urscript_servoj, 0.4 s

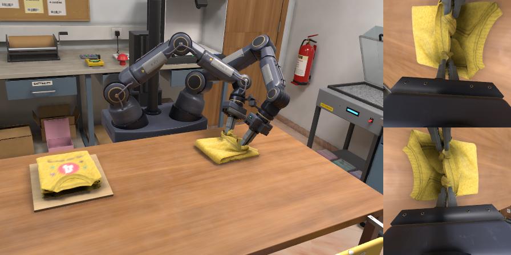R joints -75 72 -18 67 -25 77 64, 370 195 50, 40 -44 -80, 4 -87 50, 4. L joints 36 40 40 90 -16 65 -173, 480 200 48, -11 -50 -86, -4 87 -50, 6. Torso joints 501. Base. Camera 1470 -568 672, -80 43 -42, 44 90 7
servoj([-1.3088, 1.2501, -0.3084, 1.1668, -0.4404, 1.3497, 1.1255]) # right
rq_move(246) # right
servoj([0.6345, 0.7053, 0.6910, 1.5687, -0.2841, 1.1309, -3.0144]) # left
rq_move(240) # left
set_torso([0.501])
set_base([0.000, 0.000, 0.0000])

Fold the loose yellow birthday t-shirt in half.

servoj([-1.3123, 1.3163, -0.3097, 1.0801, -0.4453, 1.4240, 1.1086]) # right
rq_move(242) # right
servoj([0.7461, 0.7695, 0.8173, 1.5519, -0.3424, 1.1605, -3.0064]) # left
rq_move(243) # left
set_torso([0.502])
